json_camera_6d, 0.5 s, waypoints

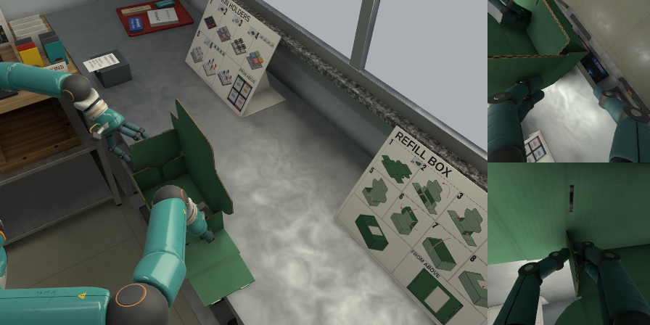R -95 172 1097, 25 38 89, -55 -70 45, 0, tips 0 -5 144, 12 9 146, -12 10 147. L -304 -27 1213, 57 72 40, -78 30 55, 76, tips 0 47 146, 12 -46 146, -12 -46 147. Base. Camera 948, 0 -70 -72
{"right": {"position": [-0.095, 0.172, 1.097], "rotation": [-0.799, 0.600, -0.035, -0.548, -0.702, 0.454], "gripper": 0.000, "thumb": [0.000, -0.005, 0.144], "index": [0.012, 0.009, 0.146], "middle": [-0.012, 0.010, 0.147]}, "left": {"position": [-0.304, -0.027, 1.213], "rotation": [-0.272, 0.628, -0.729, -0.776, 0.305, 0.552], "gripper": 0.076, "thumb": [0.000, 0.047, 0.146], "index": [0.012, -0.046, 0.146], "middle": [-0.012, -0.046, 0.147]}, "base": [0.000, 0.000, 0.000]}

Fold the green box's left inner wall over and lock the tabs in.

{"right": {"position": [-0.095, 0.183, 1.106], "rotation": [-0.803, 0.595, -0.044, -0.545, -0.702, 0.459], "gripper": 0.000, "thumb": [0.000, 0.015, 0.133], "index": [0.012, -0.009, 0.138], "middle": [-0.012, -0.011, 0.138]}, "left": {"position": [-0.293, 0.001, 1.186], "rotation": [0.030, 0.526, -0.850, -0.849, 0.462, 0.257], "gripper": 0.077, "thumb": [0.000, 0.047, 0.146], "index": [0.012, -0.047, 0.146], "middle": [-0.012, -0.046, 0.147]}, "base": [0.000, 0.000, 0.000]}
